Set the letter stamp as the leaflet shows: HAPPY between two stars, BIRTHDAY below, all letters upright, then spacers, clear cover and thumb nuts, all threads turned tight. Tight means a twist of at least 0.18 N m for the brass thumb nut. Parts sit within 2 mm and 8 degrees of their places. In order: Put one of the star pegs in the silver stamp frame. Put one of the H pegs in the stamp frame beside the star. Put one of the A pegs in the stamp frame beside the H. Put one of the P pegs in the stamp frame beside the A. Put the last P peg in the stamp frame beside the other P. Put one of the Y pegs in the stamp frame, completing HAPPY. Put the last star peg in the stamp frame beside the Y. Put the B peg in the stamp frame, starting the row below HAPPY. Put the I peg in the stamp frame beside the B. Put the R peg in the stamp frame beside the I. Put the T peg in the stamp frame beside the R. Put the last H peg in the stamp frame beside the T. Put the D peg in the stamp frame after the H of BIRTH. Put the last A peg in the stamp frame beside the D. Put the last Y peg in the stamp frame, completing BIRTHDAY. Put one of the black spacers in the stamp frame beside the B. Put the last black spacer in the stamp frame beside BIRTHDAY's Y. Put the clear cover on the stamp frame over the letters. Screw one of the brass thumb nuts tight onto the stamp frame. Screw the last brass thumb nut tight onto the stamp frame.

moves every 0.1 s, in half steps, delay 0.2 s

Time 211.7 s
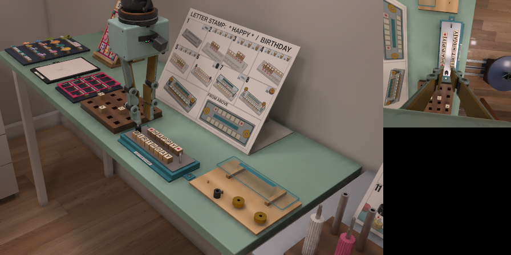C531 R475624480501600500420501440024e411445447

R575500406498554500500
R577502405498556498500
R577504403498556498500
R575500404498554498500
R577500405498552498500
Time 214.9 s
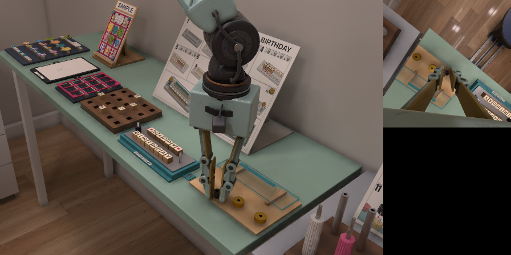C531 R520638425500600500405500533015e440467411

R500498500500500500495
R500490500
R498476500
R496454503500494500500
R492438510500484500500
R481444526500460502500
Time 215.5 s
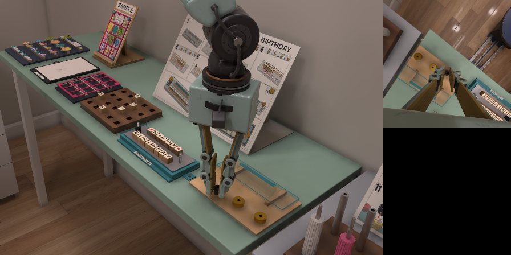C531 R520635426500600500405500533015e439465411

R468460545498438502500
R460482557498428502500
R455494560498426502500
R457502560500428502500
R458500557500432502500
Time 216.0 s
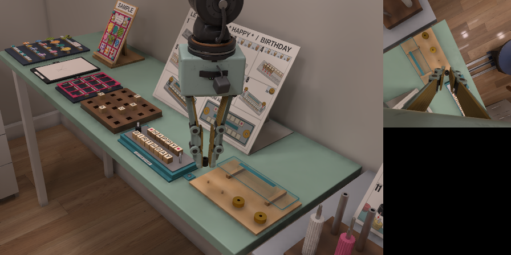C531 R511623436501600500402501482015e431455416

R461500551500444502500
R466502545502462502500
R478504531503480504500
R487506517
R495510507
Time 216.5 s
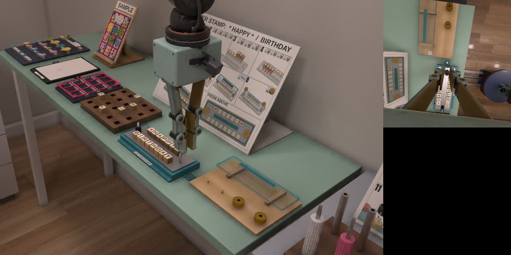C531 R501624450501600499423500436015e426451426

R498508502
R500504500
hold
hold
R500508500
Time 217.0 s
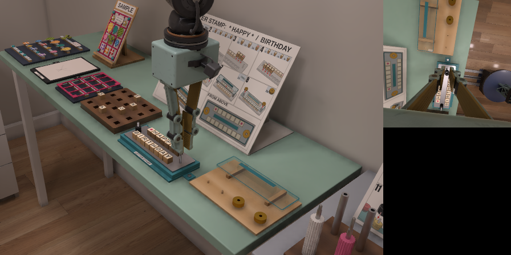C531 R500625451500600500424500435015e426452427

R500516500
R502524500
R500528500500500498500
R500530500
R500526500
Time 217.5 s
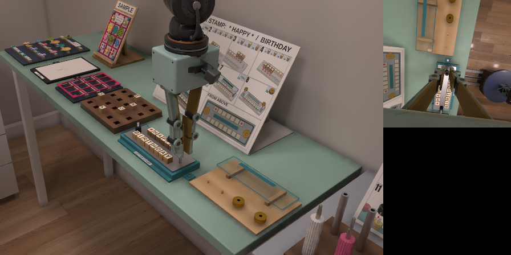C531 R500629451499600500424500435015e427454427

R500520500
R500512500
R500504500
hold
hold
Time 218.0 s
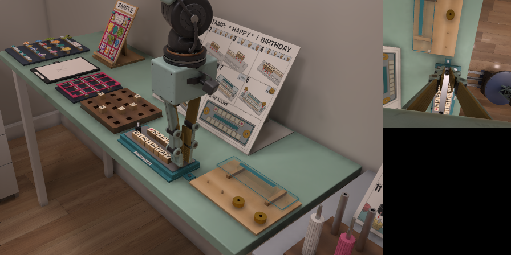C531 R500635451500600500424500435015e430458428

R500500500500500500510
R500500500500500500509
hold
hold
R500494500
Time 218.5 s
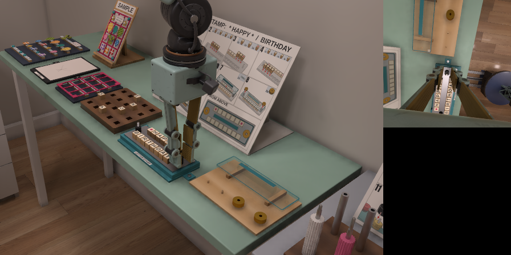C531 R500635451500600500424500435025e430458428

R500480500
R511458496
R533440489
R561446478
R593470467
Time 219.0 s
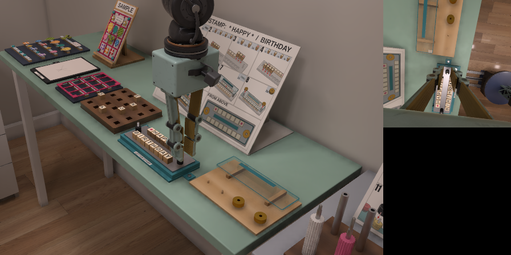C531 R501628451501600500424501435024e428455427

R613496461
R619504460
R613504461
R601504466
R575512475
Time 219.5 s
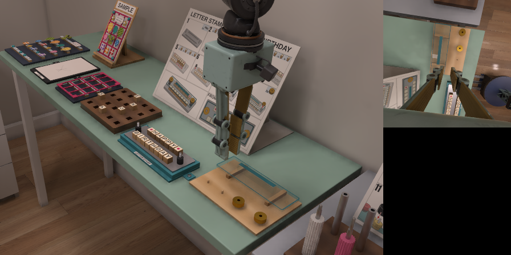C531 R529622442498600500424499435024e437464420

R542522486
R517526495
R506520499
R500512500
hold
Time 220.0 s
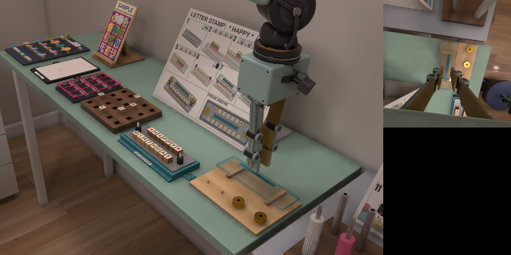C531 R543625437499600500424499435024e445479417

hold
hold
R500500500
R500506500
R500516500
R502526500
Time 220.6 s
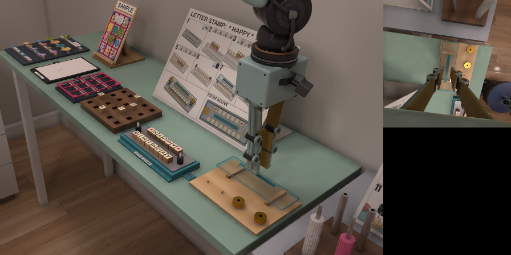C531 R543627437500600500424500435024e445478417

R502528500
R500524500
R500516500
R500510500
hold
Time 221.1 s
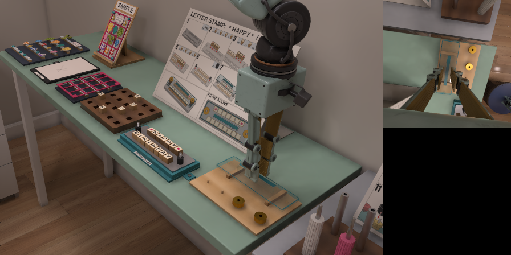C531 R543633437500600500424500435024e447482417

hold
hold
R500500500500500500484
hold
hold
hold
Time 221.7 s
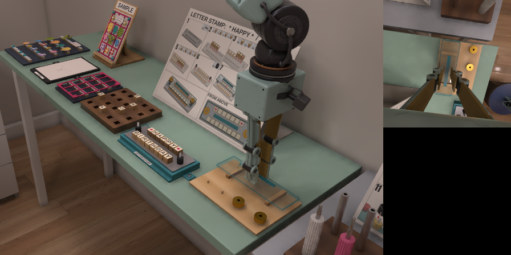C531 R543634437500600500424500435024e447483417

hold
hold
R500494500
R500480500
R495458503
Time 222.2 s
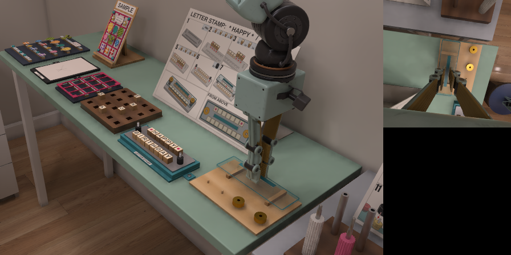C531 R543634437500600500424500435013e447483417

R484434509
R458434523500500500500
R425460543
R403486556
R396496559
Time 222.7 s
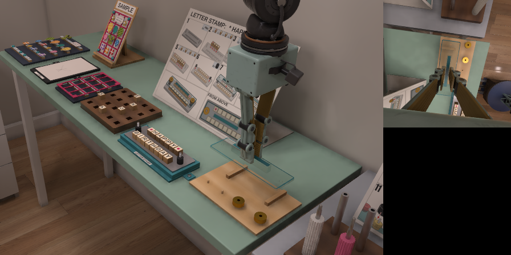C531 R536621441502600501424502435013e441472418

R395498558
R395500558
R397498557
R398498559
R403500556
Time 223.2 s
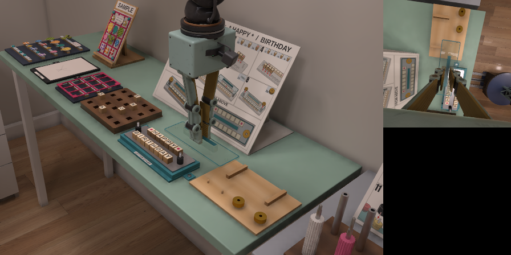C531 R507621457503600500424502435013e427454428

R416500547
R441506532
R467516519501500506500
R487520509
R498516502
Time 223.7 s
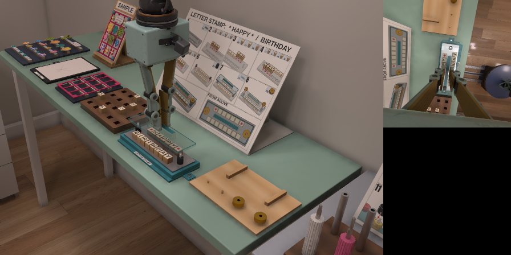C531 R485621469502600500424502435013e416445438

R502506500
R502502500
hold
hold
R502506500
R502512500502498500500
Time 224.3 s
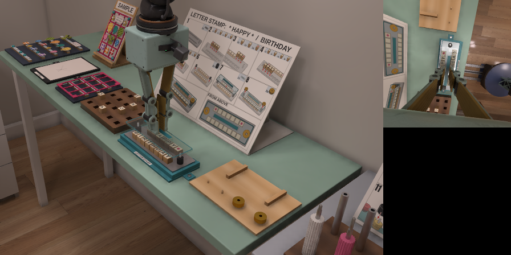C531 R484624469500600500424500435013e417447439

R500518500
R500518500
R500514500
R500510500
hold
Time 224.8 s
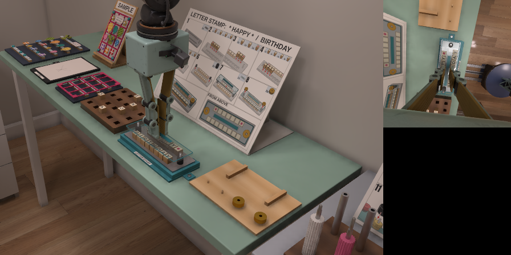C531 R484628469500600501425501434013e419449439

hold
R500504500
R500496500
R500486500
R500476500
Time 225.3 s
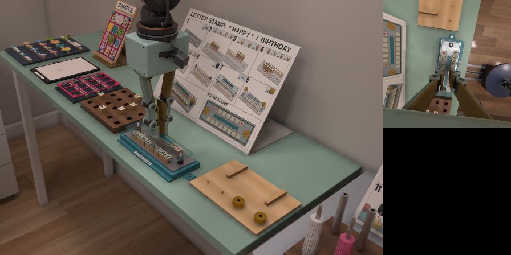C531 R484628469500600501425501434013e419449439

R500478500
R500486500498500502500
hold
hold
hold
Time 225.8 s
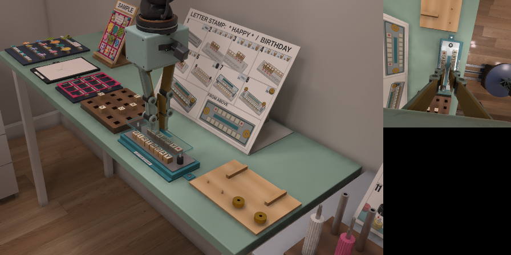C531 R484623469500600501425501434013e417447438

hold
hold
R500506498502502498500
R500512498
R500516500
R500516500
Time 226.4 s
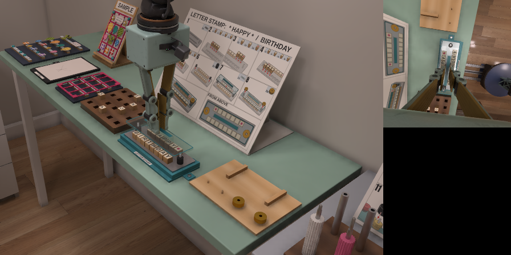C531 R484624469500600501424500435013e417447438

R500514500
R500510500
hold
hold
hold
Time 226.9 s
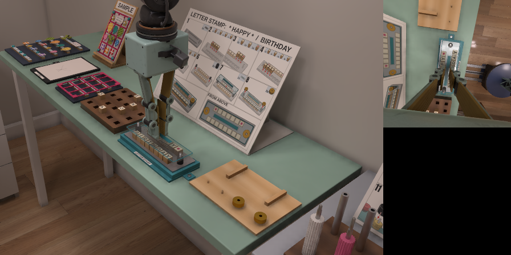C531 R484627469501600501424501435013e419449439

hold
R500502500500500498518
hold
hold
hold
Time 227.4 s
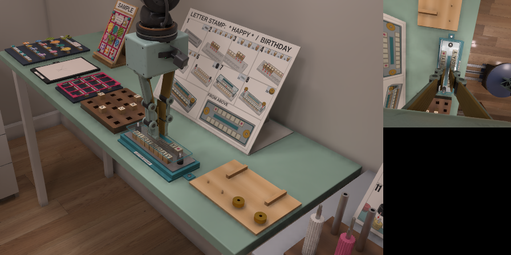C531 R484628469501600502424502435013e419449439

hold
hold
R500498500
R500486500
R505476495500498500500
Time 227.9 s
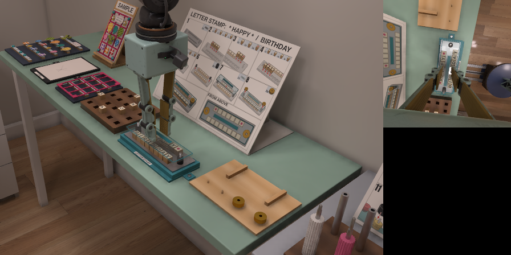C531 R484628469501600501424502435031e419449439

R527478472500488500500
R551490447500474500500
R557498438500456502500
R554500442498440500500
R550502445498432498500
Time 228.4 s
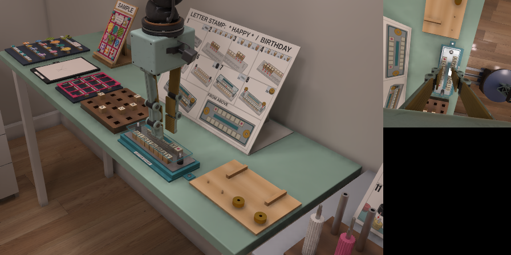C531 R490624463501600501431502427031e420448434

R550500445500430498500
R550500445500430498500
R551500447497430496500
R551502447497430496500
R552500445498428498500
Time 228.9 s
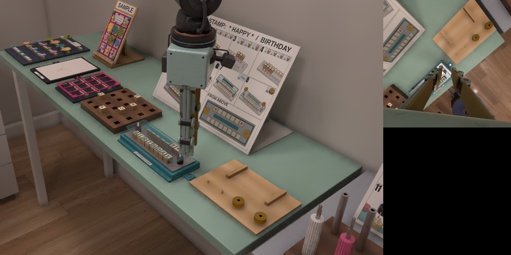C531 R503623449499600502481502402031e428453424

R552500443498428498500
R552502445500428498500
R552500443499428496500
R554504442499436496500
R552512445500452498500
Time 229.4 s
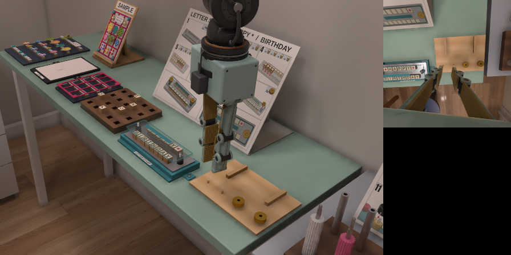C531 R519624433499600501555501416031e435460414

R544522455498470498500
R524528475
R505528495
R500520500
R500510500499500496500
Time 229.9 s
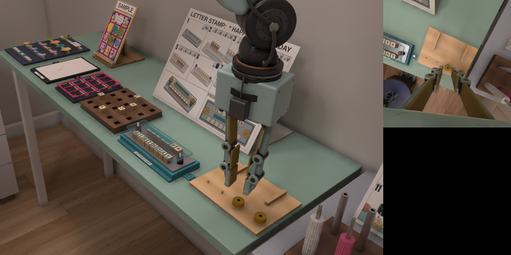C531 R531628420498600501583502444031e442469407

R500504502
hold
hold
hold
R500508500
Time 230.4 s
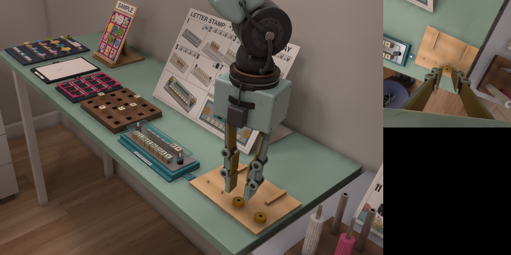C531 R531631420500600500583500444031e442470407

R500520500
R500528502
R500528502
R500520500
R500512500
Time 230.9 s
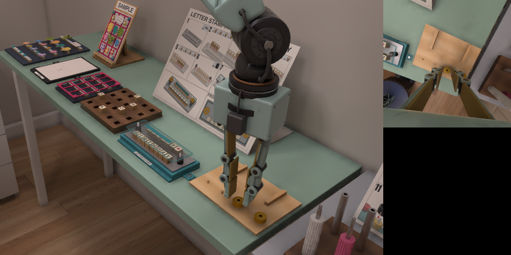C531 R531635421500600500583500444031e444472407

hold
R500502500
hold
hold
R500500500500500500486
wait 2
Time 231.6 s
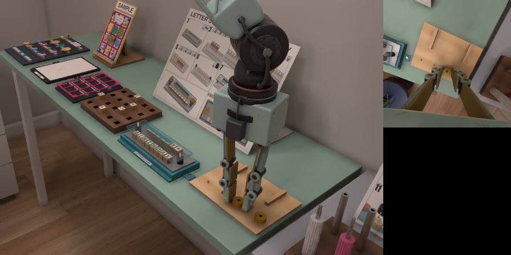C531 R531638421500600500583500444031e445474408

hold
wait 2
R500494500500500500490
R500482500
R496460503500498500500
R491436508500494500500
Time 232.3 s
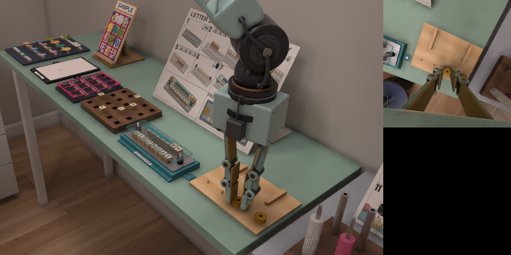C531 R531637421500600500583500444023e444474408

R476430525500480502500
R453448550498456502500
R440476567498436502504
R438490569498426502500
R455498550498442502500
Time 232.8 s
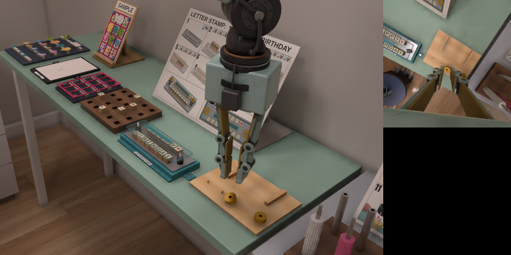C531 R526623426501600501592499460017e437461410

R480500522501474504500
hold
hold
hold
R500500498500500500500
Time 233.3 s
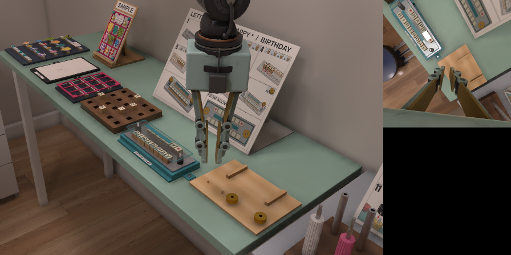C531 R516622437501600500600499499018e432456417

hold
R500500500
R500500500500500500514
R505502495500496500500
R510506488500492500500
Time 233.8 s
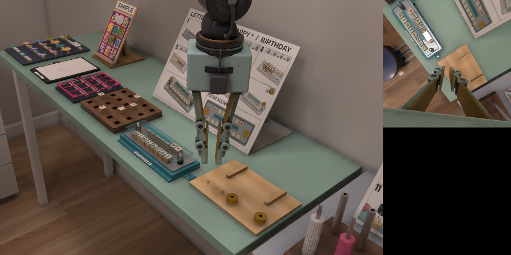C531 R516622437500600500600500499018e432456417

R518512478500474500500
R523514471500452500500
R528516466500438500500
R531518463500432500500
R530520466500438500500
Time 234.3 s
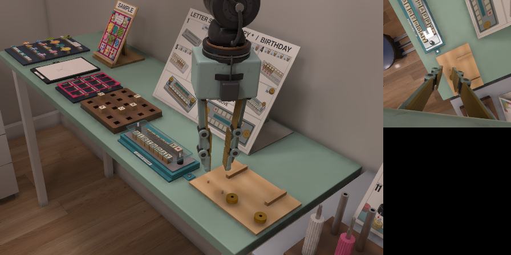C531 R520624432500600500598500520032e435460414

R527516470500450498500
R518514478500470498500
R511514486500488498500
R507514493
R504508497
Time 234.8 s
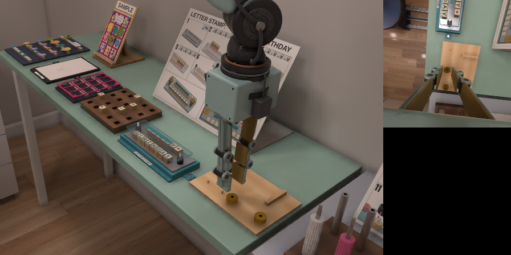C531 R527629424499600500576501565032e440467409

R500504500
hold
hold
hold
R500510500
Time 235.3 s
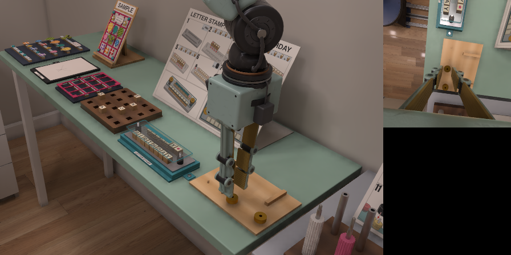C531 R528631423500600500575500566032e441468409

R500520500
R500528500
R498528500
R500522500
R500512500
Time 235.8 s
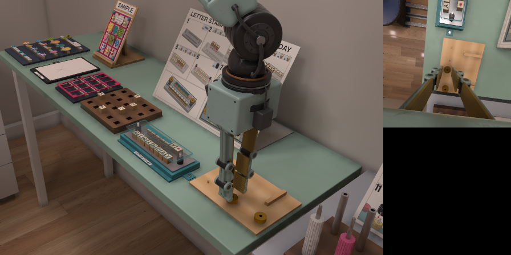C531 R528634423500600500575500566032e442470409

hold
hold
R500500500
hold
R500500500500500500486
hold
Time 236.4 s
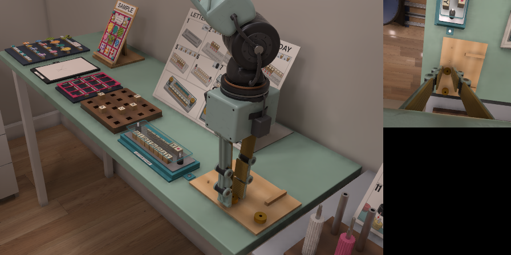C531 R528638423500600500575500566032e443472409

hold
hold
R500498500
R500488500
R500474502500500500490
R495448505500498500500
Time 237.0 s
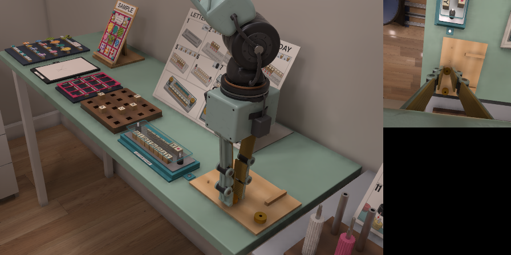C531 R528638423500600500575500566024e443472409

R487432515500494500500
R465440540500482502500
R442462567498470502500
R428484581498460502500
R423492587498452502500
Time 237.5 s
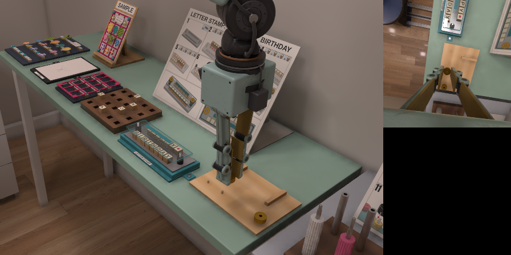C531 R524624427501600501571499571024e437461411

R425500586501450504500
R423500587501450504500
R425500584501450504500
R425502584501450504500
R425500586501448504500
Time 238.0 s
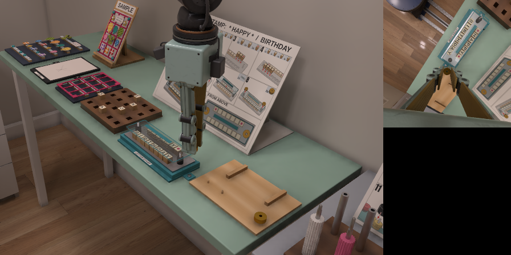C531 R503622450501600499533500594024e426451426

R423500587503450504500
R425500584503454504500
R426500580503460504500
R436500570501472504500
R450502555501484504500
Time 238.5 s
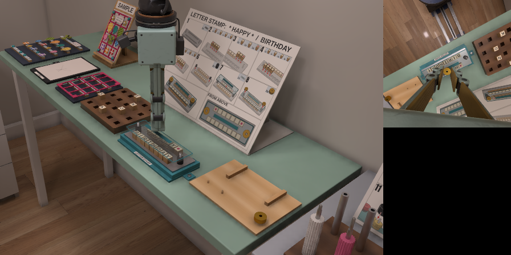C531 R484622471501600499490501600024e415446441

R471508536
R485512519
R495514507502500502500
R498510500
hold
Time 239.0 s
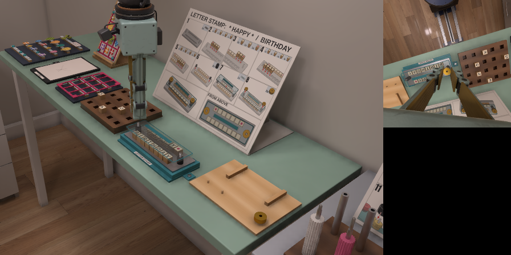C531 R470624486500600499472501596024e409445451

hold
hold
R500506500
R500510500
R500512502
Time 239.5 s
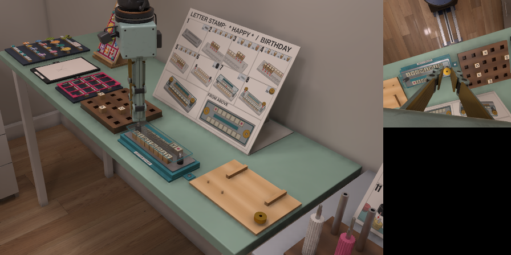C531 R470625486500600500471500596024e410445451

R500510500
R500508500
R500506500
R498502500502500500500
hold
